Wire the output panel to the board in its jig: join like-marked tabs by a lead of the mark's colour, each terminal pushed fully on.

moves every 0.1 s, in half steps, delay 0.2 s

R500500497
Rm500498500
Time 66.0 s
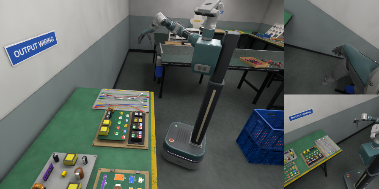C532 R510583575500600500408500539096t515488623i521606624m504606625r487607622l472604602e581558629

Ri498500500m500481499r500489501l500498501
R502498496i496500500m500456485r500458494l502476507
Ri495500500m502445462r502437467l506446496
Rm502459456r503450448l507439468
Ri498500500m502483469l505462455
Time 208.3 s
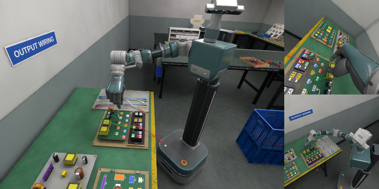C532 R485609396504600496488496401009t515530624i515564625m506543574r490540566l479539559e493589499

R614512520506494518500
R613520519505494516500
R611532516505494514500e503510488
R599552510504496512500
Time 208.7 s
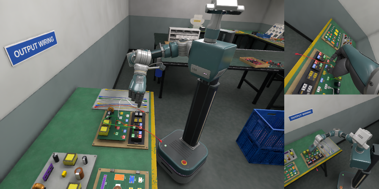C532 R508612400491600499493499400009t515530624i515564625m506543574r490540566l479539560e493591500

R583568506503496508500
R570586502
R561592501
R557596499
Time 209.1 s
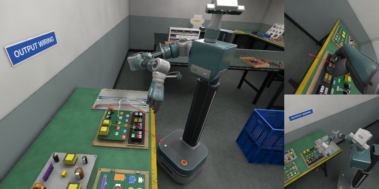C532 R526626402484599501496501400009t515530624i515564625m506543574r490540566l479539560e496598496

R554588498
R536556497
R514520499
hold
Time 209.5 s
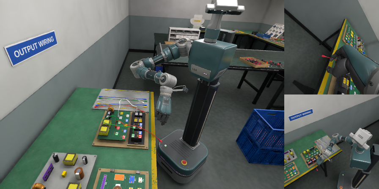C532 R536644402485599502496501400009t515530624i515564625m506543574r490540566l479539560e501609495

hold
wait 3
R500500500
hold
hold
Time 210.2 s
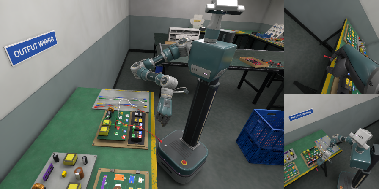C532 R536644402485599502496501400009t515530624i515564625m506543574r490540566l479539560e501609495

hold
R504512479506510505500
R504524459513522510500
R504528449517526515500
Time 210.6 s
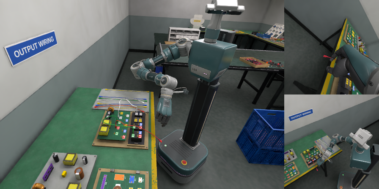C532 R535645401484599504493503400009t515530624i515564625m506543574r490540566l479539560e502609492

R502526450517526515500
R500526452515526513500
R500526454514524515500e535494425
R499530466513520513500
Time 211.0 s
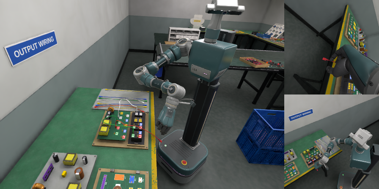C532 R535651390477595520473513405009t515530624i515564625m506543574r490540566l479539560e509611474

R496534475510516510500
R494534492506510505500
R495528504
R498518507
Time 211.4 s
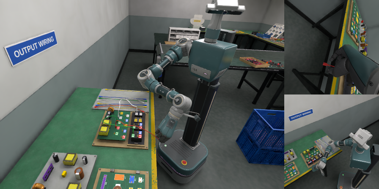C532 R534658385473591530461518410009t515530624i515564625m506543574r490540566l479539560e514611465

hold
hold
hold
R500508503
R499514506502502499500
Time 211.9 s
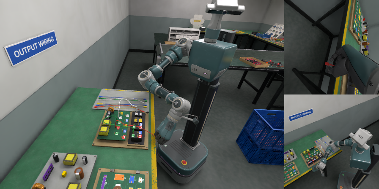C532 R533660386473591530461518410009t515530624i515564625m506543574r490540566l479539560e514612466

R499512506
hold
hold
hold
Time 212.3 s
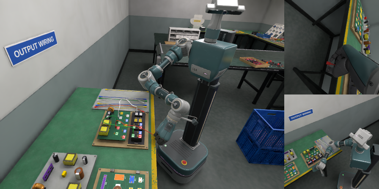C532 R533662387474591531460519410009t515530624i515564625m506543574r490540566l479539560e515613467

R501502502t500505500i500496500
hold
R501502502i500495500
Rt500504500i500495500
Rt500504500i501495500
Rt500504500i501495500
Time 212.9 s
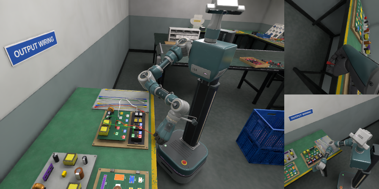C532 R533663387474591531460519410002t515534624i516560625m506543574r490540566l479539560e515613467

Rt501503499i501496499r500500499l500500499
Rt501507497i501492497m500500497r500500497l500500497
Rt501510496i501490496l501500497
Ri501491497m500500497r500500497
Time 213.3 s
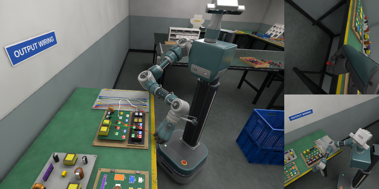C532 R533663387474591531460519410000t515535625i516557626m506543574r490540566l478539559e515613467

R504494502498500501500t501512496i502489496m500500497r500500497l501501498
R517468502492490506500t501513496i502488496m500500497r500500497l501500498
R526438500484480512500i502487495m500500497r500500497l500500498
R515416493483476513500m500500497r500500497l500500498e474464502
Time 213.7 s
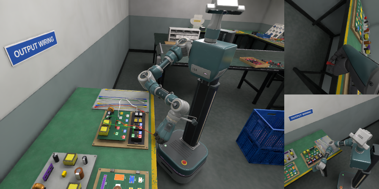C532 R533662387473592530461518410000t515536624i516557625m506544570r490540562l479540556e514613467

R495410484484478512500m500500497l500500498e470454500
R474412472487482510500m500500497r500501497l500501498e471452502
R458418469489484509500e474454505
R440436468489486509500m500501497l500501498e472460516
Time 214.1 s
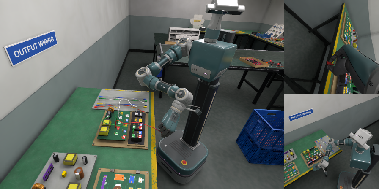C532 R534644384461591513475503403000t515536624i516556625m507544566r490540559l479540553e508604468

R424460473491488507500
R413490479492488506500t502513496r500501499l500501499
R408510485492490506500
R415516495494494505500
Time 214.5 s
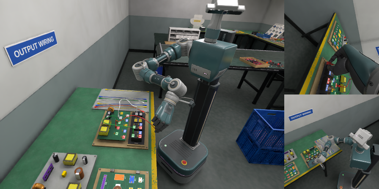C532 R519632377455589503485495401000t515536624i516556625m507545563r490541557l478541551e503598473

R430512501r499502499
R450508504498498501500
R468506504
R484502502
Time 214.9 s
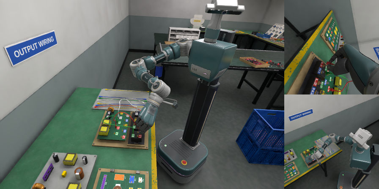C532 R502635376453588498489492401000t515536624i516556625m507545563r490543556l478542551e500598480

hold
hold
hold
hold
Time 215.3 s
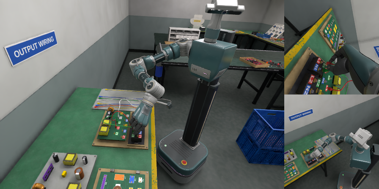C532 R498636377453588497490492401000t515536624i516556625m507545563r490543556l478542551e499598481

R510510500
R516518501
R516516501e502504499
R510508500500500497500
R504502499500500487500
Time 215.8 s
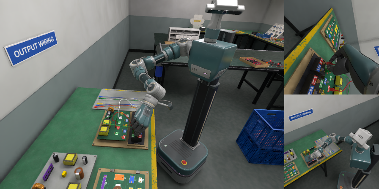C532 R500639377453588497490491401000t515536624i516556625m507545563r490543556l478542551e500599481

R501498502499500476500
R501498502497500470500
R501498502496502468500
R503498500497502467500
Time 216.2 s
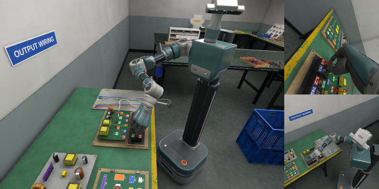C532 R501639377467594496488492401000t515536624i516556625m507545563r490543556l478542551e499599483

R503498500498500468500
R503498500498500468500
R503498500497500470500
R503500500497500470500
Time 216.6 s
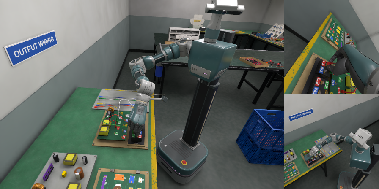C532 R501639377490599495486493401000t514536624i516557625m507545563r490543556l478542551e499599485

R501500502497500470500
R503502500498500481500
hold
hold
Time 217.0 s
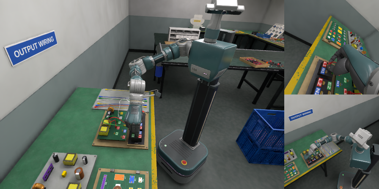C532 R501639377509599492484494401000t514536624i516557625m507545563r490543556l478542551e499601487

R504504499t503514496i503486495
R503506500t503515495i503485494
R504510502
R506512501t503515495i502484494
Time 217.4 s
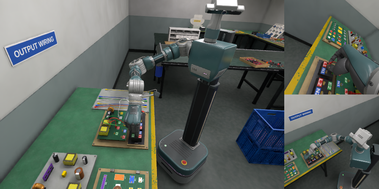C532 R501639377510599492484494401000t514537624i517557625m507545563r490543556l478542551e499601487

hold
hold
R503512500
R503514500t504523491i503477490
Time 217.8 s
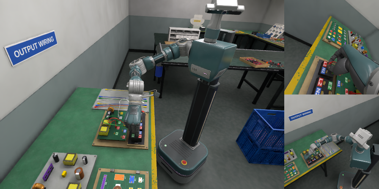C532 R501639377510599492484493401000t513537624i517556625m507545563r490543556l478542551e499601487

R504516502t504527488i504473487
R504518502t505527488i504473486
Rt505527488
R504516502503500500500
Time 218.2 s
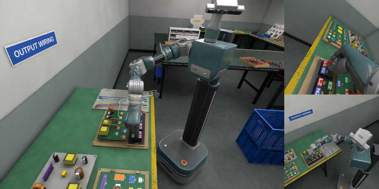C532 R501640377510599491484493401000t513537624i517556625m507545563r490543556l478542551e499602487

hold
hold
R504518502t506533484i506468482
R504522502t506534483i506467481
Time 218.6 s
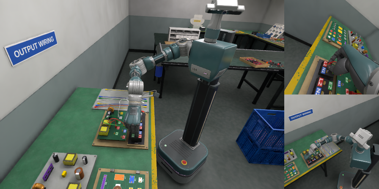C532 R501640377510599492484493402000t513537624i517556625m507545563r490543556l478542551e499602487

R504524502i507466481
R504526502
Rt507535482
hold
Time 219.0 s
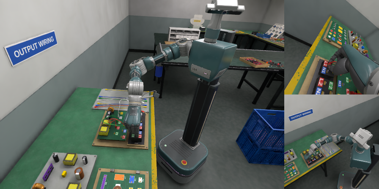C532 R501641377510599491484493402000t512538624i516556625m507545563r490543556l478542551e499602487

hold
R503508500t507531485i507469483m500500501r500500501
R502496499t505518493i504482492m500500504r500499502l501498502
R502494499t503502499i500498498m500499509r500499505l501498506
R504496499t502496501i498505500m500501508r500498505l501498508
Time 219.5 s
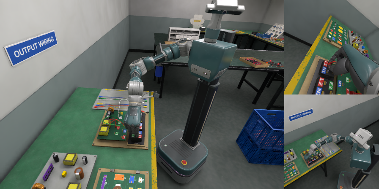C532 R501641377510599492484494401000t513537624i519556626m507545564r490543557l478541552e499602487

Ri493505500m499500507
Rt501497500i497504500m499500506r500500502
Ri499501500r500500502l500500501
Rt501500500m500499504r500500502
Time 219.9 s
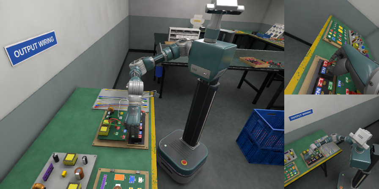C532 R501640377510599493484494401004t515533625i515561625m506544573r490541562l479539559e499602487

Rt500501500r500500502
R503498500r500500502
R501490502502500499500
R500482503503498498500r500499501
R500486503r500499501
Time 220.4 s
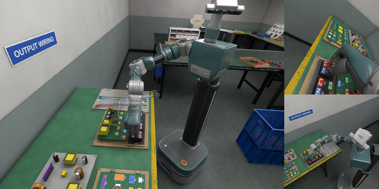C532 R501640377510599493484495401003t515533624i516561625m506543577r490541565l479539559e499601487

R501494502m500500499
Rm500500498
hold
R503498500m500500498
R503488500
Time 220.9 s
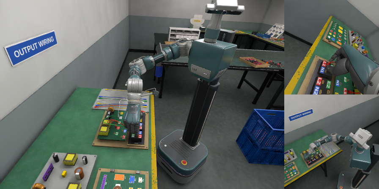C532 R501638378511599494485496401003t515533624i516561625m506543576r490540566l479539559e499600486

R502474499e494482495
R501456494
R501446492
R505462494
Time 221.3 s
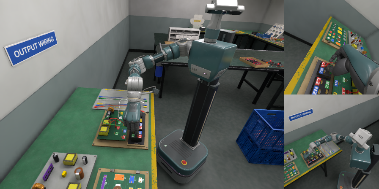C532 R501633377511599494485495401003t515533624i516560625m506543575r490540566l479539559e498597486

R505484496
hold
hold
Rm500496501r500496502l502498502
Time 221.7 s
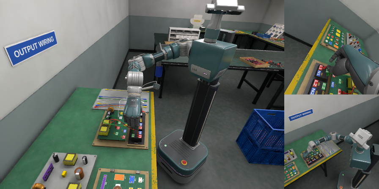C532 R501628376511599494485496401003t515533624i516560625m506543575r490540566l479539559e497595484

Rm500500506r500501507l501501506
Rm499503509r499502508l499501507
Rm499503509r499502508l499501507
Rm499504509r499503508l499502507
Rm500503507r500504508l500503507
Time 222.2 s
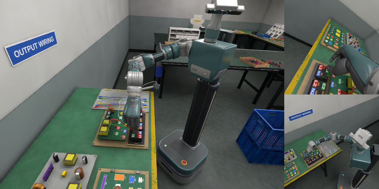C532 R501628376511599494485496401003t515533624i516560625m506544582r490540573l479539566e497595484

Rm500502506r500504508l499503507
Rm500501505r500502507l499503506
Rm500500505r500501505l500502505
Rm500500505r500500505l500501504
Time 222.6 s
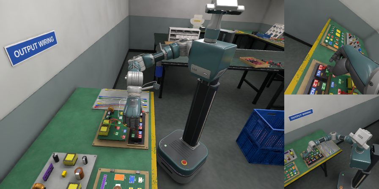C532 R501628376511599494485496401005t515533624i516561625m505546591r489544584l478542575e497595484

Rm500500505r500500505l500500504
Rm500500505r500500504l500500504
R502492499m500501505r500500505l500500504
R501454494m500501505r500501505l500501504
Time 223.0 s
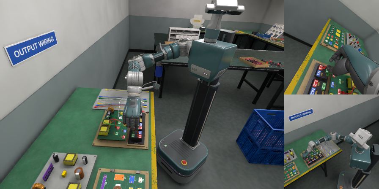C532 R501628376511599494485496401005t515533624i516561625m505546597r489544591l478543581e497595484

R499412493m500501505r500501505l500501504
R495396509m500501504r500501504l501501504
R486408534501498502500m500501504r500500504l502502504
R473444566502498503500m500502505r500501504l501501504e481472550
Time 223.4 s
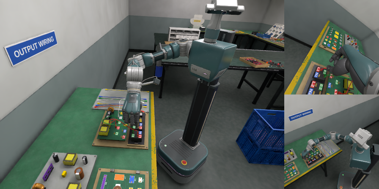C532 R500616375511599494485495401005t515533624i517559625m505547604r489546597l476544586e496588483

R465480588504496505500i499500500m500502505r500501504l500501504e480486576
R462502601504496505500m500502505r500501504l500501504
R463508602504496505500m500502505r500501504l499502504
R463510602504496505500m500503505r500502504l499502504
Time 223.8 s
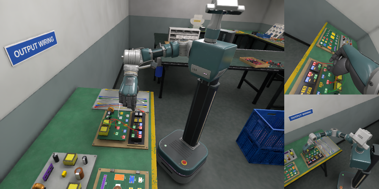C532 R494606391508600495487497401006t515534624i516561626m505548609r489547602l478545591e492585498

R463510602504496505500m500503505r500502504l499502504
R462510601504496505500m500504505r500502504l500502503
R462510601502494503500m499504505r500502504l500503503
R462508601502494503500m499504504r499502504l500503503
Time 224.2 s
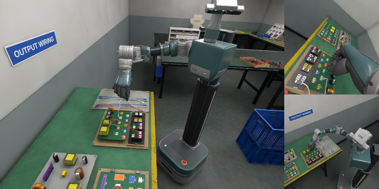C532 R485608413505600498490498401007t515534624i516561626m505550615r489549608l476548597e492586518

R463510602504496505500m500504504r499502504l499502503e521486590
R463510602504496505500m500503504r499503504l499502503e525482584
R465508595504496505500m500503504r500503504l499502503e527482578
R480504559m500503504r500503504l499503503e517488545
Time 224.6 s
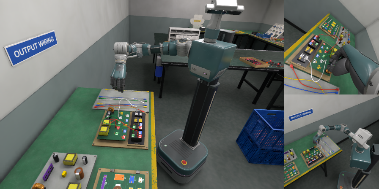C532 R476610435502600499494499400009t515534624i516560625m504555620r488552613l476551601e497583537

R495500519m500503503r500503503l499503503e505496514
Rr500504503l499503503e500500500
Rr500504503l499503502
R502500493t500501500i500498500m501489488r501490491l503491493
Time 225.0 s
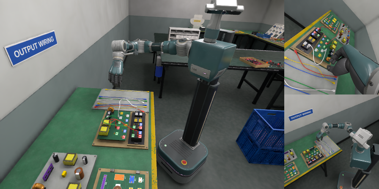C532 R472611446500600500495500400010t515534624i516560625m504558625r488556618l474555605e499582543

R505500461498502497500t500505499i500496499m502482459r502478461l507480467
R508502423497506492500t500501500i500499500m502487452r502485448l504485455
R510504401497508492500m501497469r501496464l501495468
R508504400495508494500m500501491r500503485l498503488
